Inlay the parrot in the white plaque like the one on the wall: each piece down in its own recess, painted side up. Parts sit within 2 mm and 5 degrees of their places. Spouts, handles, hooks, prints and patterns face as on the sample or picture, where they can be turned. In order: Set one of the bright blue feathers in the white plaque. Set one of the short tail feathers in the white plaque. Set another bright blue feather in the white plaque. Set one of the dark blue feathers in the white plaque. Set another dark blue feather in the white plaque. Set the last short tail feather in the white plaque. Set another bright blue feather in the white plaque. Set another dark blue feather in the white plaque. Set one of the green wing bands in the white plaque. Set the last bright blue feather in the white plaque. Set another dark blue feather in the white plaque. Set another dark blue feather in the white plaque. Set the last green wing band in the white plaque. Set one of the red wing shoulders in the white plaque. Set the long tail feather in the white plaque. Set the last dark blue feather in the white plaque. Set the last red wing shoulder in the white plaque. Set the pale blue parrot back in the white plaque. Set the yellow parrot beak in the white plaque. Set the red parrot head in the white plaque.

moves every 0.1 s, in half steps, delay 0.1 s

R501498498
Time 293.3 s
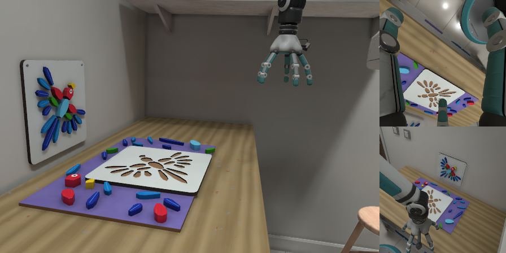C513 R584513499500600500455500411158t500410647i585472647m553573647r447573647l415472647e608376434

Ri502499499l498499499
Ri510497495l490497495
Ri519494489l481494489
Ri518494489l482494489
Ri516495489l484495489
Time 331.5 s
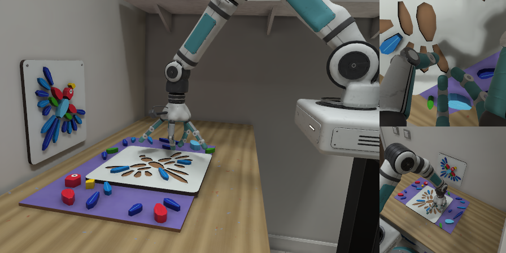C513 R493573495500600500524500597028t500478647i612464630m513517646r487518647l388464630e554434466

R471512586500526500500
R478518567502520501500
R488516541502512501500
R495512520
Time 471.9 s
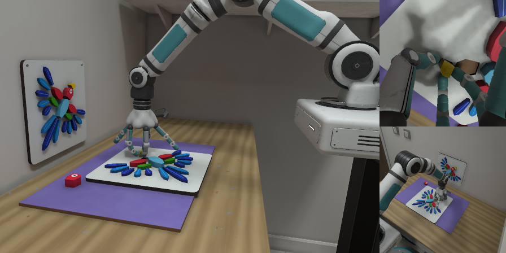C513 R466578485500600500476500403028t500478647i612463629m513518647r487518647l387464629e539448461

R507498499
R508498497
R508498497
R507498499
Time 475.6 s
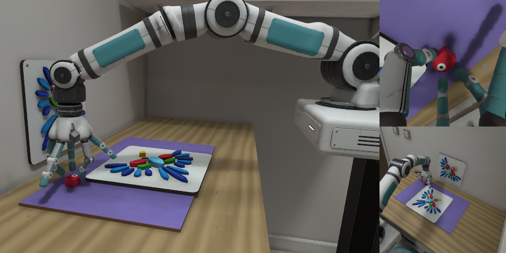C513 R429575429500600500412500547043t500471647i612463629m517524647r483524647l387464629e523473434

R502502501
R502506501
R502512501
R501514503
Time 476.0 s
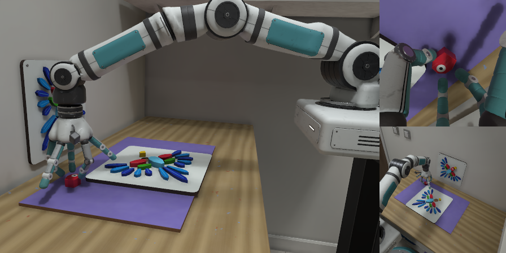C513 R429576429500600500411500546043t500471647i612463629m517524647r483524647l387464629e523474434

R501512503
R502506501
R504502502
R504500502
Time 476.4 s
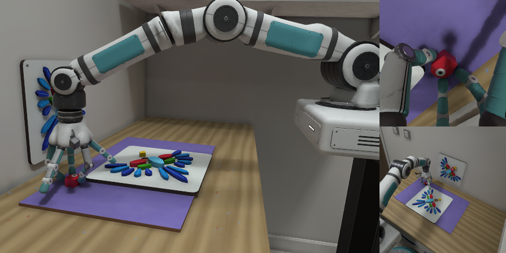C513 R429579429500600500411500546043t500471647i612463629m517524647r483524647l387464629e523476434

hold
Rt500502500m499498500r501498500
Rt500505500m497496500r503495500
Rt500505500m497496500
Rt500505500m497496500r503495500
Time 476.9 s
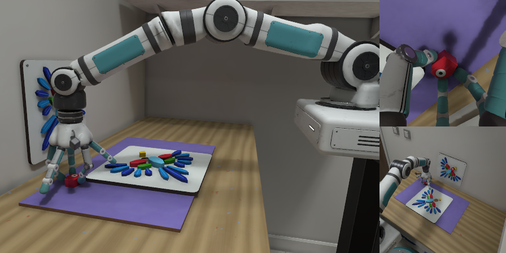C513 R429579429500600500411500546037t500474647i612463629m515522647r485521647l387464629e523476434

Rm497495500r504495500
Rt500502499m499498499r502498499
Rt500503498i498501502r502498498l503501503
Ri496501504m499499498l504501504
Ri495502504
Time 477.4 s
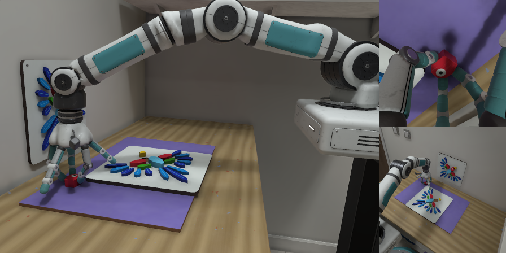C513 R429579429500600500411500546033t500475647i612464630m515520647r486519647l387464629e523476434

Ri497501503r501498499
hold
R504496502i498501502
R504488502i500500499
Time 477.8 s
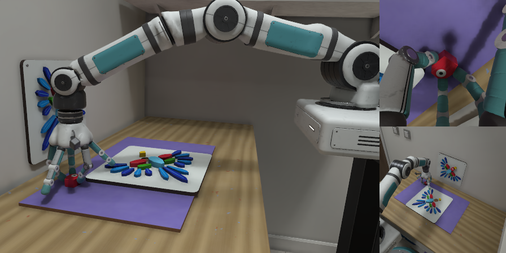C513 R429579429500600500411500546033t500476647i608465633m515520646r486520647l391465633e523476434

R505478504500498500500
R512466512500494500500i501500499
R521460525500488500500i498500501
R539458544500478500500
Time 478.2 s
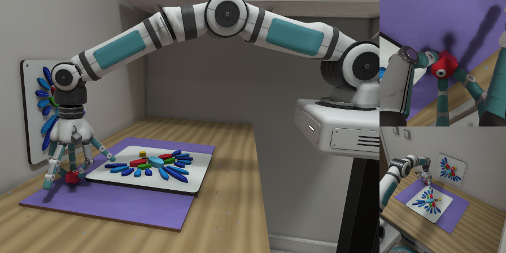C513 R430575430500600500410500544033t500476647i608465633m515520646r486520647l391465633e524472435

R555464563500468500500
R565474574500462500500
R571488584500458500500
R573496585501456498500
